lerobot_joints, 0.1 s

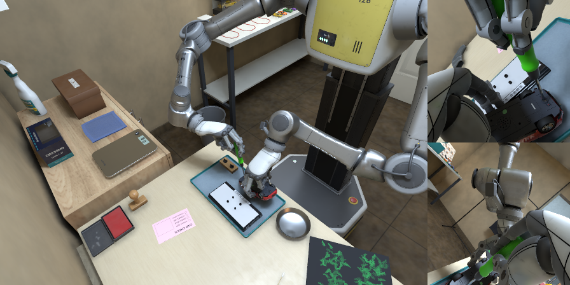R joints 49 49 -61 91 141 -59 -103, 528 -71 129, -6 59 -80, -43 71 55, 3, tips 21 61 123, 27 80 138, 5 79 139, -11 43 71. L joints 32 24 -70 111 -1 -95 74, 520 44 50, 1 15 -99, -100 2 0, 52, tips 13 -17 134, 26 -84 136, 7 -85 135, -11 -46 60. Torso joints 768. Base. Camera 919 392 777, -40 -59 -70, -77 63 -8
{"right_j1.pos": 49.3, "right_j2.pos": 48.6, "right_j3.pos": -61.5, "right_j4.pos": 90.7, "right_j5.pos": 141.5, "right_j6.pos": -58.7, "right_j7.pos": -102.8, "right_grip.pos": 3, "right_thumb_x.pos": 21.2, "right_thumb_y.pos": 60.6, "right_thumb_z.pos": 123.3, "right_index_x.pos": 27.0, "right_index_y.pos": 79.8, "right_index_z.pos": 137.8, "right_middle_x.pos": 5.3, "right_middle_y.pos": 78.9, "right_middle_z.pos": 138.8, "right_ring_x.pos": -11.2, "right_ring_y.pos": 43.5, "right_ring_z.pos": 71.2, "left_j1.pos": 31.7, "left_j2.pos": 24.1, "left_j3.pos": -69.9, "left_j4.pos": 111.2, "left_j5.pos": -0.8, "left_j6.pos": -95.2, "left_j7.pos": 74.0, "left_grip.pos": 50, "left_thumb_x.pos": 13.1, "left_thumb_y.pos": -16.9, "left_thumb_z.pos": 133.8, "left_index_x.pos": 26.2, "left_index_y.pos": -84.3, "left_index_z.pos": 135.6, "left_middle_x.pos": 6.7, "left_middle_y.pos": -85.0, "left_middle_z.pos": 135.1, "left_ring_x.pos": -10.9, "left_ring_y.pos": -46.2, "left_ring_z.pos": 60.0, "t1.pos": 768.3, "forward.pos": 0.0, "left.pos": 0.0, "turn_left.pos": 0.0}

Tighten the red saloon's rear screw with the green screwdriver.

{"right_j1.pos": 42.8, "right_j2.pos": 54.9, "right_j3.pos": -61.0, "right_j4.pos": 103.6, "right_j5.pos": 139.8, "right_j6.pos": -36.0, "right_j7.pos": -91.9, "right_grip.pos": 0, "right_thumb_x.pos": 26.6, "right_thumb_y.pos": 84.0, "right_thumb_z.pos": 104.1, "right_index_x.pos": 23.8, "right_index_y.pos": 60.0, "right_index_z.pos": 133.6, "right_middle_x.pos": 5.8, "right_middle_y.pos": 59.0, "right_middle_z.pos": 133.1, "right_ring_x.pos": -11.3, "right_ring_y.pos": 43.5, "right_ring_z.pos": 71.2, "left_j1.pos": 31.6, "left_j2.pos": 24.1, "left_j3.pos": -69.9, "left_j4.pos": 110.8, "left_j5.pos": -0.7, "left_j6.pos": -94.9, "left_j7.pos": 74.1, "left_grip.pos": 36, "left_thumb_x.pos": 14.1, "left_thumb_y.pos": -52.9, "left_thumb_z.pos": 123.9, "left_index_x.pos": 23.6, "left_index_y.pos": -64.9, "left_index_z.pos": 131.5, "left_middle_x.pos": 5.8, "left_middle_y.pos": -66.5, "left_middle_z.pos": 129.3, "left_ring_x.pos": -10.9, "left_ring_y.pos": -46.1, "left_ring_z.pos": 60.3, "t1.pos": 768.4, "forward.pos": 0.0, "left.pos": 0.0, "turn_left.pos": 0.0}
